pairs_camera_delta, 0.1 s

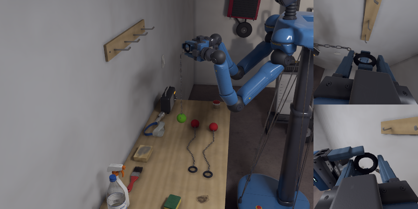R 178 -327 1667, -81 30 -51, -59 -37 72, 59. L 176 -321 1655, -64 -35 69, 0 -89 -46, 58. Camera 1180, -6 -89 -44

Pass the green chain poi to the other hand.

R: position x=+0 y=+0 z=+0 rotation rx=+0.2 ry=+0.1 rz=+0.2 grip=-10 | L: position x=+0 y=+0 z=-1 rotation rx=+0.1 ry=-0.1 rz=+0.1 grip=+22
